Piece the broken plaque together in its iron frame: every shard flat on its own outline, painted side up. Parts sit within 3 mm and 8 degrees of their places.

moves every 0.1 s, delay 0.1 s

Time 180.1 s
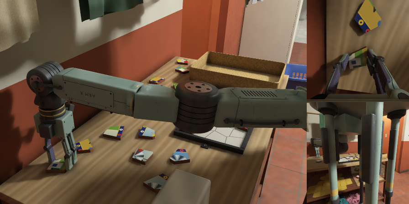C528 R437635418500600500596500471049e524580393

R500500500500500500494
R500497500
R500491500
R505484503
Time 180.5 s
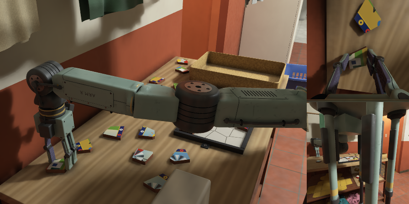C528 R437634418500600500596500471048e524580393

R514478507500501500500
R527478513500502500500
R542485519500503500500
R552493523500503499500
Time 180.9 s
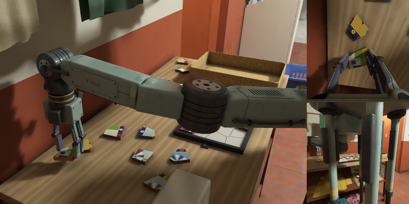C528 R448626423499600500595501468048e527575381

R557497526501504499500
R559499528501504499500
R558499527501504498500e510500479
R559500528500504498500e508502484
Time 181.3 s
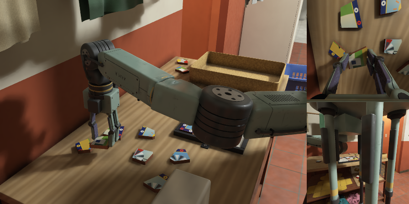C528 R472625434499600500593501463048e533573368

R559500528500504499500e506499489
R560500529500504499500
R560500528500504499500
R559500528500504498500
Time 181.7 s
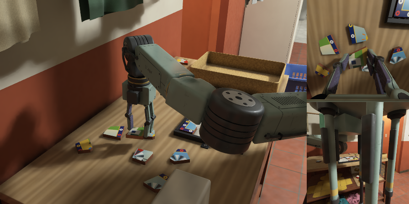C528 R497625446499600499591501458048e535571364

R560500529501504499500
R558499528501504499500
R558499528500504499500
R559500529500504499500
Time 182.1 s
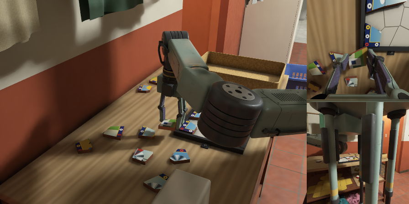C528 R522625458499600500588501452048e534569368

R559500529500504499500
R559500528501504499500
R560500529501504499500
R559500528500504499500
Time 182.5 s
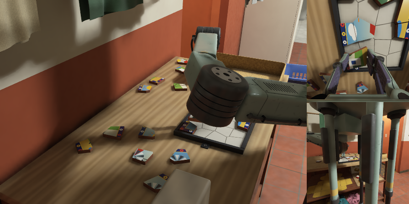C528 R547626469499600500585501448048e530565381

R560501529500504499500
R553503525500504499500
R544506521501504499500
R528507514
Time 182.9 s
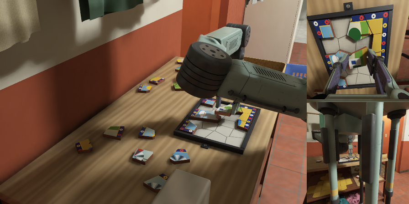C528 R569627480499600500582501443048e527560401

R514506507
R504503502500500499500
R500501501
hold
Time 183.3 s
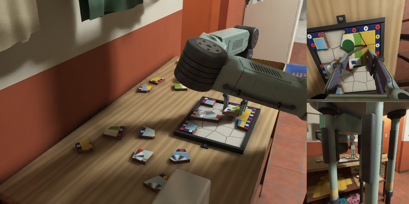C528 R573629482500600500582500442048e526561404

R500500500
hold
R500500500
R500501501
R501503501
R501504500
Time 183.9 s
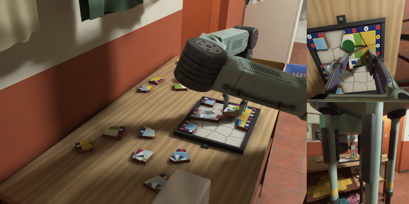C528 R573629482500600500582500442048e526561405

R500505500
R500505500
R501506501
R501504501
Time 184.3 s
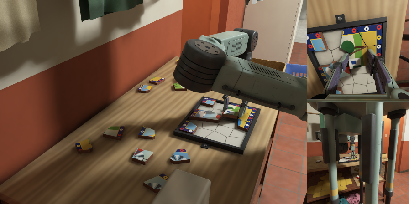C528 R573632482500600500582500442048e526562405

R501502500
hold
hold
hold
R500500500500500500510
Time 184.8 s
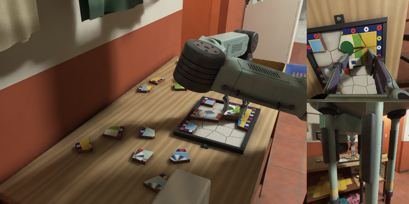C528 R573632482500600500582500442048e526562406

R500500500500500500508
hold
hold
hold
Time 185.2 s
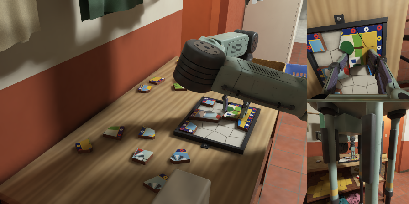C528 R573632482500600500582500442057e526562406

hold
R498497500500500500529
R495493498500499500500
R482490493500496500500
R467490488500492500500
R451493483500489500500e504506458
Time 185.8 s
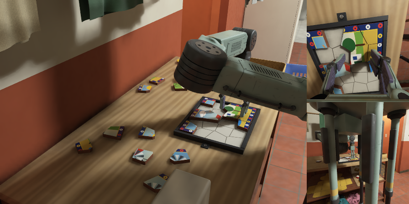C528 R568629480500600500584500445076e527561398

R442497479500487500500e506509455
R437499477500485500500e508508457
R435500476500485501500
R436501476500485501500
